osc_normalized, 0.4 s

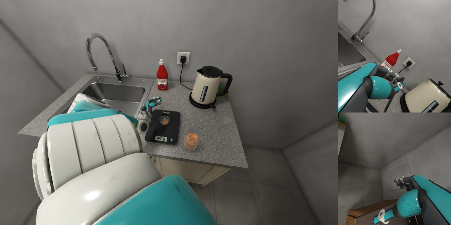R 358 -211 417, 0 0 -100, 100 -7 0, 63, tips 10 -8 81, 14 69 82, 3 70 83, -8 70 80, -19 69 68. L 267 415 170, 98 -10 14, -11 -99 4, 0, tips 11 -26 82, 14 -35 83, 3 -33 83, -8 -30 80, -17 -30 72. Head 54 49. Camera 66 63 542, 38 52 -76, 80 -59 0

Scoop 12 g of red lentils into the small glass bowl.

[-0.001, 0.002, 0.001, 0.000, 0.000, 0.000, -1.00, 0.000, 0.000, 0.000, 0.000, 0.000, 0.000, 0.000, 0.000, 0.000, 0.000, 0.000, 0.000, 0.000, 0.000, 0.000, 0.048, -0.146, 0.376, -0.065, 0.005, -0.158, 1.00, 0.000, 0.000, 0.000, 0.000, 0.000, 0.000, 0.000, 0.000, 0.000, 0.000, 0.000, 0.000, 0.000, 0.000, 0.000, 0.000, 0.000]
